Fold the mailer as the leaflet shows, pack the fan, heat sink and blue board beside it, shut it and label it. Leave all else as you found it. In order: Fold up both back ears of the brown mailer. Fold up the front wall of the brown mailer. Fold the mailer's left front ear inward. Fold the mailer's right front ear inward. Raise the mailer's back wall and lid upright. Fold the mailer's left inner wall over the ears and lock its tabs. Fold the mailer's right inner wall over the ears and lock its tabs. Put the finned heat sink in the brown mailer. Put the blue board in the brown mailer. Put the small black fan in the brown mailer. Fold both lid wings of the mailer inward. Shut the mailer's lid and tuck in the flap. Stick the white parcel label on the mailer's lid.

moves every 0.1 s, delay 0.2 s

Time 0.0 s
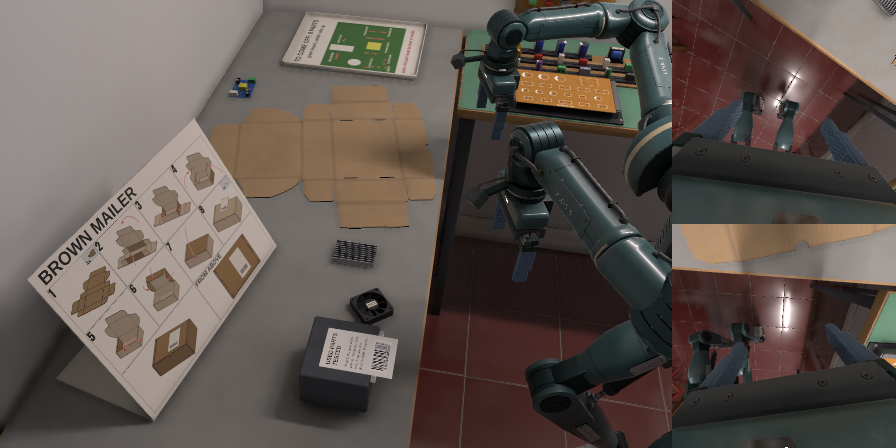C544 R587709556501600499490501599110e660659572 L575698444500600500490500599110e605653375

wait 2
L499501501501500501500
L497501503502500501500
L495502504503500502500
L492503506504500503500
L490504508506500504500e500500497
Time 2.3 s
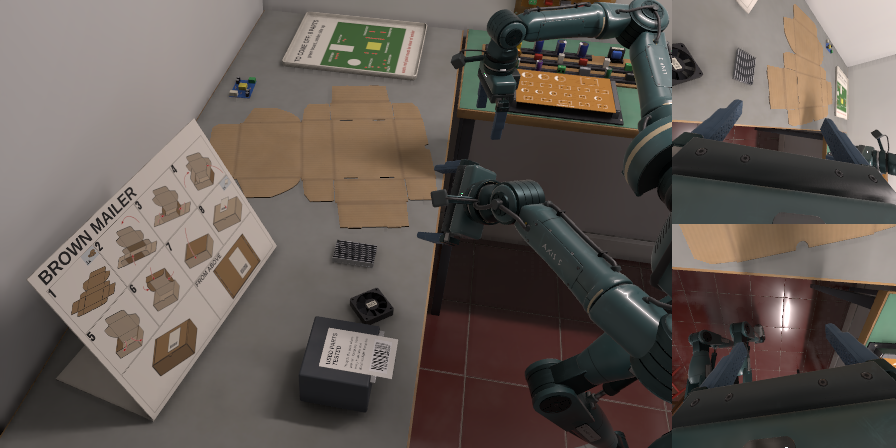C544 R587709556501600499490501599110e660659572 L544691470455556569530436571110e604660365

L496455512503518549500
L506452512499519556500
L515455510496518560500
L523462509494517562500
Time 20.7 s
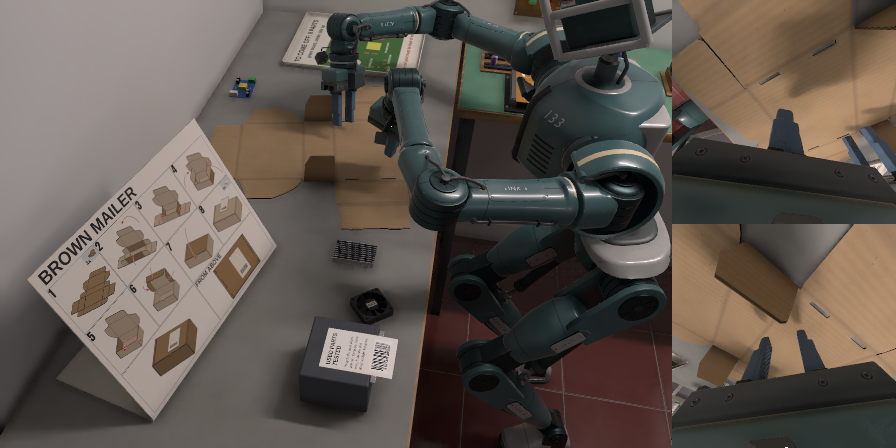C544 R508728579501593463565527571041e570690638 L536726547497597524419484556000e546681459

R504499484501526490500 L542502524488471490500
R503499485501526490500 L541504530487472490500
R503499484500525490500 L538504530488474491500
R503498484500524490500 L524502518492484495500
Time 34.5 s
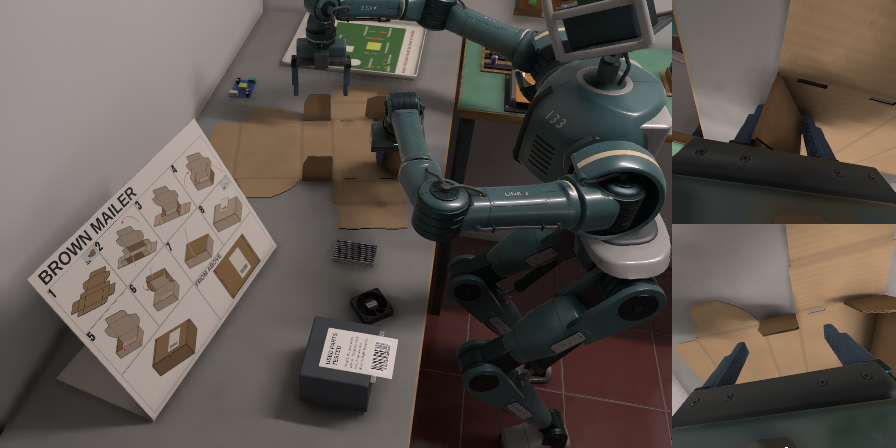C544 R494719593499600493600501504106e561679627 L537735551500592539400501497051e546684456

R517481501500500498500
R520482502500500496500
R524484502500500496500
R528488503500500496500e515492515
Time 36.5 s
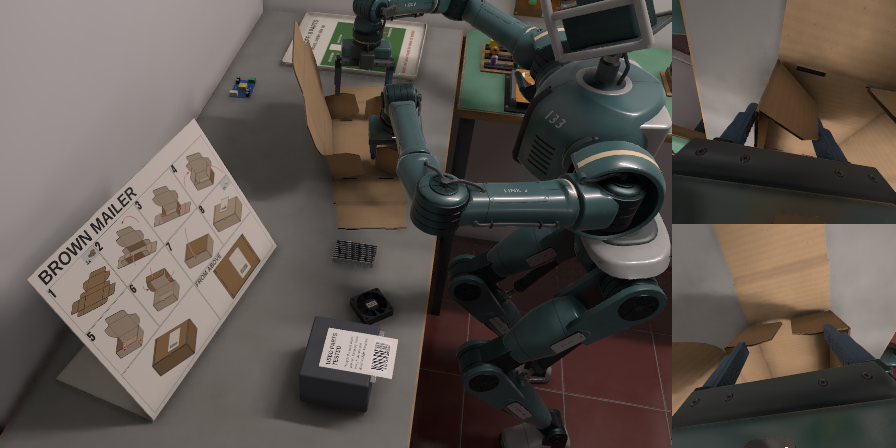C544 R518717594495600493600505504106e577680644 L535731553502593538400503498072e546683458

L497466486
L498464478499502500460e507479482
L496477468493514503460
L493493460487526506460
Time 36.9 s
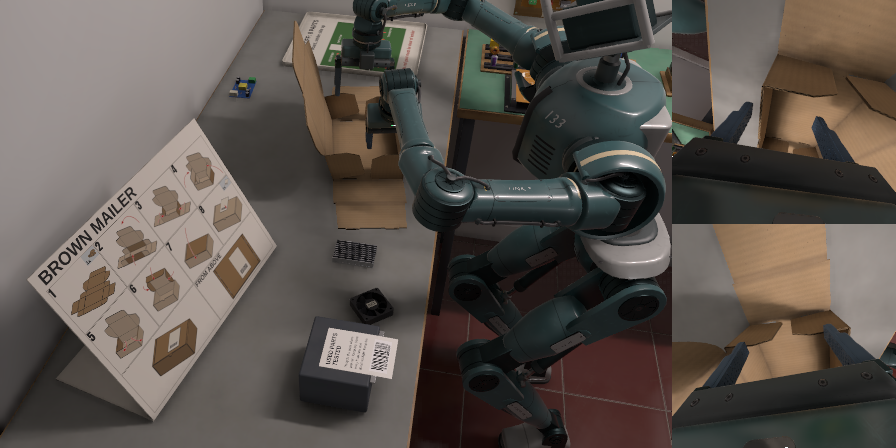C544 R518717594495600493600505504105e577680644 L534720549502593538400503498084e547678455

L491501457485531507460
L491501456485531507460
L491502456485532507460
L490504457486533506460
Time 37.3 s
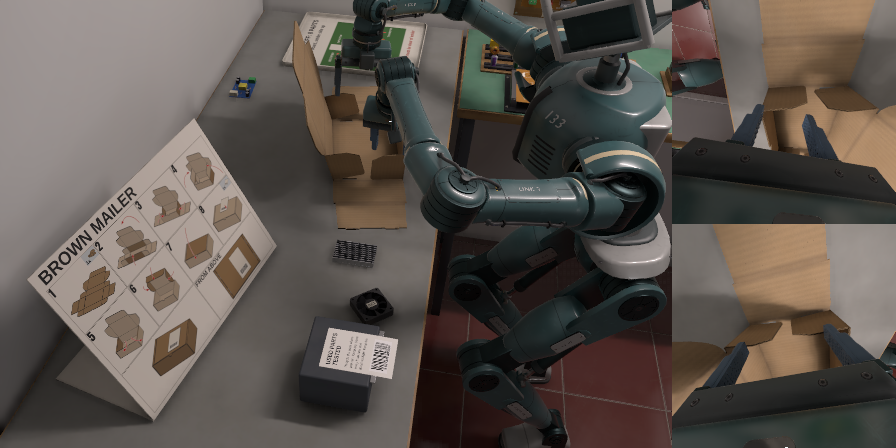C544 R518717594495600493600505504105e577680644 L532714532505597522405498530051e549672448

L489509460489533504500
L487514463492534502500
L487518465494535500500
L487519467495535499500
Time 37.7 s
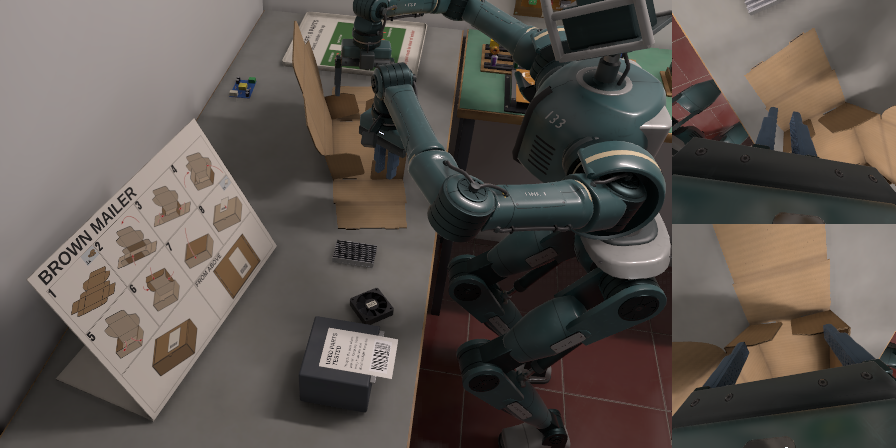C544 R518717594495600493600505504105e577680644 L529715513501600501431500572015e552672442

L486520469496535499500
L487518472496532499500e507508484
L492512482497520499500e505503490
L496505493498508499500e502501496
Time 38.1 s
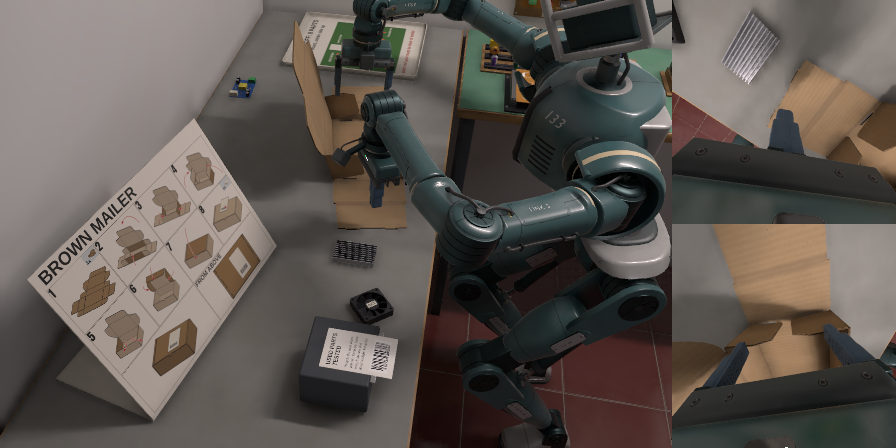C544 R518717594495600493600505504105e577680644 L523723497500600494478506597000e554678433

Le500499500
hold
L498501501500500500500
hold
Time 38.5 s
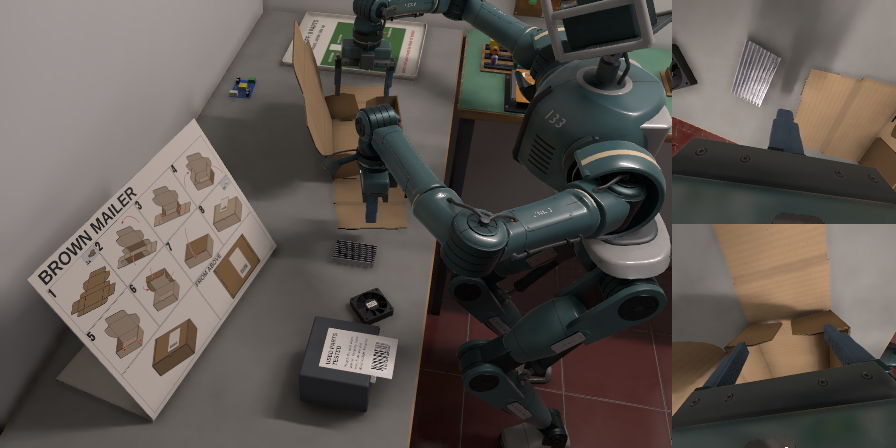C544 R518717594495600493600505504106e577680644 L522726492500600491496509600000e556678431

R501518501 L499503501
R501518502 L498514502498500500500
R500517503501501497500 L497526504497501500500
R500517504 L498527505497501499500
L498521504
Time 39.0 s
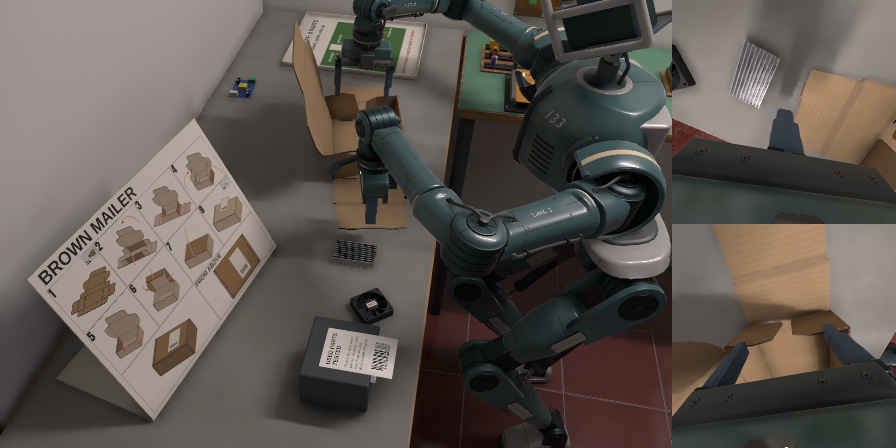C544 R518717594495600492600505504106e577680644 L521728492500600490496510599000e555679431

L498512507500500500500
L499504510
L499502511
R501517502500500497500 L499500509
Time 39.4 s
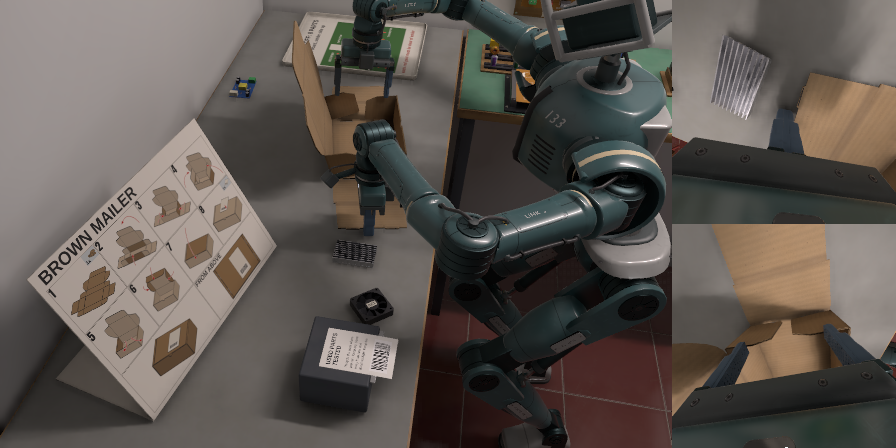C544 R518717594495600493600505503106e577680644 L521736494500599487497513599000e554683434

L499495507
L499489507503500500500
L499486508513500500500
L499485510524500501500
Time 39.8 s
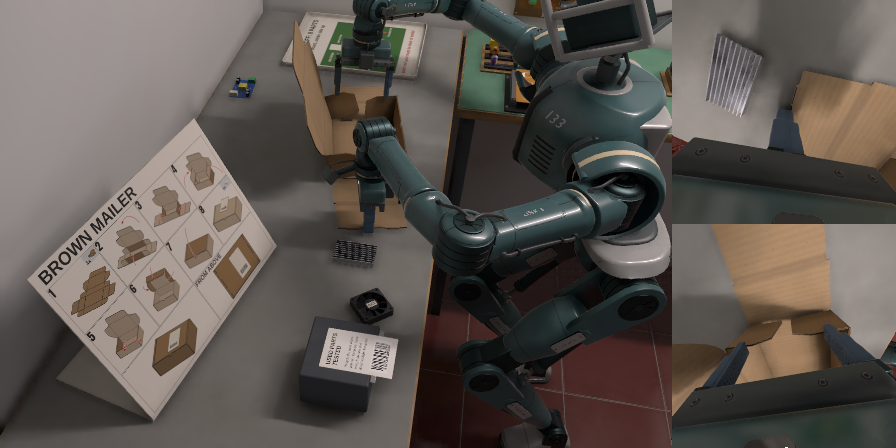C544 R518717594495600492600505503106e577680645 L521735496500599487497513599000e553682435

L499484513530501501500
L498484516532501501500
L498490520527500501500
L498499524519500501500
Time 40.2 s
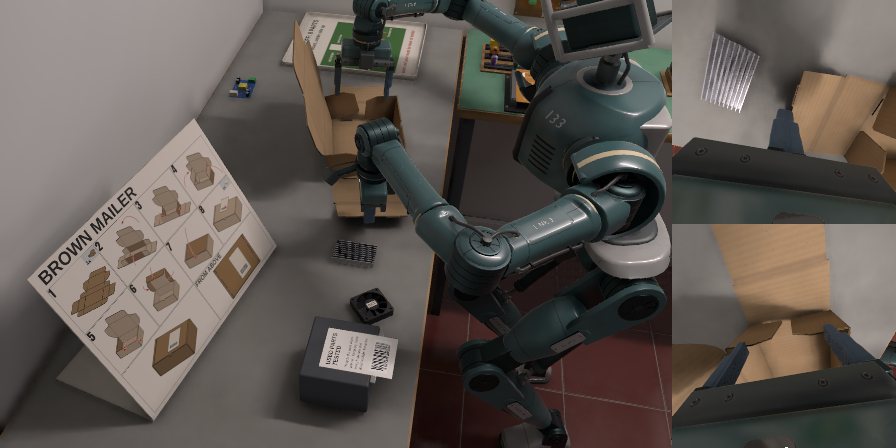C544 R518717594495600492600505503106e577680645 L521729498500599515497485599000e558685425

L496517533507500500500
L496527534497500499514e482503524
R498502501500500500500 L499501501500500500505e500499500
L499503491e507507491
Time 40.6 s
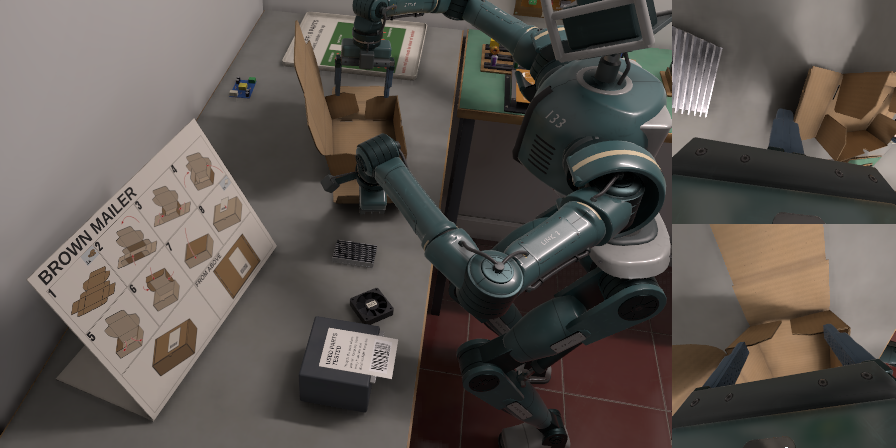C544 R519717594496600492600505502106e577680645 L520729507498591541497459591000e561691422

Le503504496
R501503501
hold
hold
